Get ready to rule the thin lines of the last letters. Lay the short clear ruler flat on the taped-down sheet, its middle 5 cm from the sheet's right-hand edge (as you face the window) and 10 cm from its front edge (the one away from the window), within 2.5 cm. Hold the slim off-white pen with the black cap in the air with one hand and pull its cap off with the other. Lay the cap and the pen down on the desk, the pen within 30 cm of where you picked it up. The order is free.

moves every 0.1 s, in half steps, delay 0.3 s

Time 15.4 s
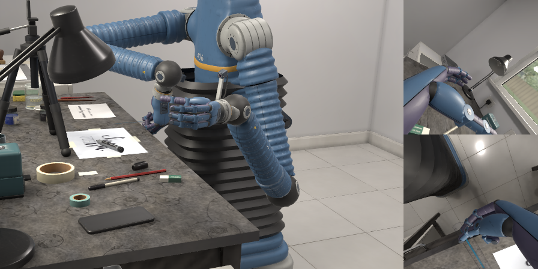C517 R457637725442550565533587463002t515530644i524547642m506547643r491531570e385577774 L485589593404487474474500596116t515527639i523389642m506389642r489389637e576685701

Rt501510500r500500496
R500490502498500500500t501511500m500495498r500500496
R500478504494500497500i499495498m499494498r500501496
R500466502488502497500i499494497m499494497
R496456500483504494500r500501497
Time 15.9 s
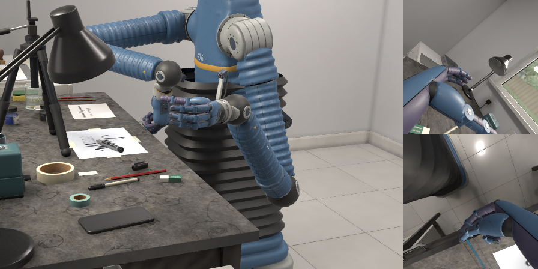C517 R457637725442550565533587463000t515531644i523547642m506546642r491531567e385577774 L485589593404487474474500596116t515527639i523389642m506389642r489389637e576685701

R491454491477504491500t501510499r500501497e478470530
R480462480471506491500e476450535
R475468471467506490500i499495498r500501497e473454543
R472470466465506488500e474480549
R472472466465506486500r500501498
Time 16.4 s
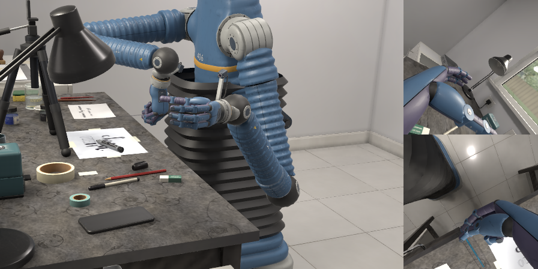C517 R457629724446560559536580452000t515532644i524546642m506546642r491533562e381573780 L485589593404487474474500596116t515527639i523389642m506389642r489389637e576685701

R472474466465506488500
R468480462465506488500r500502499
R461490451465506488500
R454500442463506488500
R451508436463506488500
